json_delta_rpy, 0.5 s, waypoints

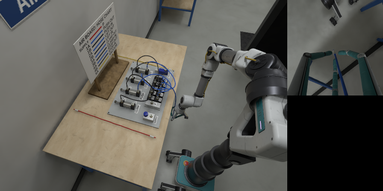R 290 -333 595, 19 0 -98, 95 27 18, 25, tips 0 -19 199, 17 10 199, -16 10 199. Base. Camera 330 331 1841, 18 -53 -83, -95 -31 -1

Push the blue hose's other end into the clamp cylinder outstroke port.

{"arm": {"position": {"x": 3.5, "y": 0.2, "z": -6.3}, "rotation": {"roll": -0.1, "pitch": 0.0, "yaw": 0.0}, "grip": 0.09, "thumb": {"thumb_x": 0.0, "thumb_y": 2.6, "thumb_z": 0.3}, "index": {"index_x": -4.3, "index_y": -2.3, "index_z": 0.3}, "middle": {"middle_x": 3.8, "middle_y": -2.3, "middle_z": 0.3}}, "base": {"forward": 0.1, "left": 0.0, "turn_left": 0.0}}
